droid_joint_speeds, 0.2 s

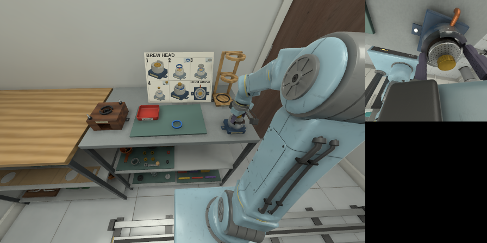R joints 14 8 0 120 -16 61 -60, 424 -89 78, 0 1 -100, 49 -87 -1, 67. Torso joints 349. Base. Camera 19 181 516, 68 -3 -73, -4 -100 0

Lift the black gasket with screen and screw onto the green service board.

[0.01, 0.03, 0.00, -0.04, -0.02, 0.04, -0.02, 0.25, 0.000, 0.000, 0.000, 0.00]
